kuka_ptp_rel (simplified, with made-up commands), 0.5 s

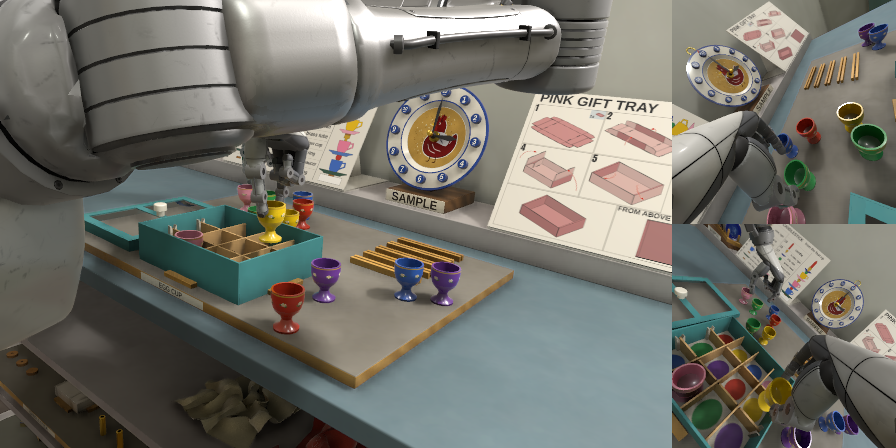R joints 85 56 -68 130 -118 92 -87, 493 -104 141, 0 0 -100, 100 -4 0, 22, tips 14 24 134, 16 77 135, 7 49 67, -11 47 60. L joints 77 36 -62 71 92 -59 -16, 788 58 102, -1 0 -100, -47 89 0, 32, tips 13 -17 134, 16 -84 135, 7 -47 80, -11 -43 71. Torso joints 627. Camera -190 -458 349, 90 33 -29, 36 -93 7

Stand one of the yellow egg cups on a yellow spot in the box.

R: PTP_REL {A1 -3.92, A2 -1.60, A3 -2.99, A4 0.55, A5 -6.02, A6 -1.44, A7 1.45}
R: GRIP(7.4)
L: PTP_REL {A1 -0.76, A2 0.02, A3 -1.99, A4 0.41, A5 -0.48, A6 2.68, A7 0.51}
L: GRIP(32.6)
SET_torso({t1 1.0})
